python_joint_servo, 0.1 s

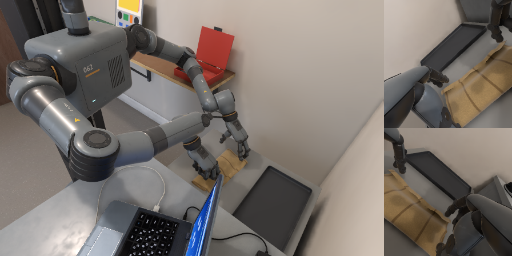R joints 75 35 -84 96 -137 77 -83, 521 17 66, -2 1 -100, 98 -20 -2, 39, tips 16 13 121, 27 86 125, 6 50 102, -13 41 67. L joints 27 60 -47 111 40 -53 37, 573 202 59, -4 1 -100, -94 34 4, 96, tips 17 13 122, 29 -105 124, 6 -107 124, -13 -40 67. Torso joints 478. Base. Camera 673 -510 753, -29 70 -65, 90 44 6
right.servo_j([1.315, 0.611, -1.473, 1.676, -2.388, 1.348, -1.441])
right.gripper.move(0.039)
right.move_thumb(0.016, 0.013, 0.121)
right.move_index(0.027, 0.086, 0.125)
right.move_middle(0.006, 0.050, 0.102)
right.move_ring(-0.013, 0.041, 0.067)
left.servo_j([0.472, 1.045, -0.827, 1.938, 0.693, -0.932, 0.642])
left.gripper.move(0.096)
left.move_thumb(0.017, 0.013, 0.122)
left.move_index(0.029, -0.105, 0.124)
left.move_middle(0.006, -0.107, 0.124)
left.move_ring(-0.013, -0.040, 0.067)
torso.move(0.478)
base.move(0.000, 0.000, 0.000)

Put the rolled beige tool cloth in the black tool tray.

right.gripper.move(0.096)
right.move_thumb(0.017, -0.011, 0.122)
right.move_index(0.029, 0.105, 0.124)
right.move_middle(0.006, 0.098, 0.125)
right.move_ring(-0.013, 0.040, 0.066)
left.move_index(0.029, -0.107, 0.124)
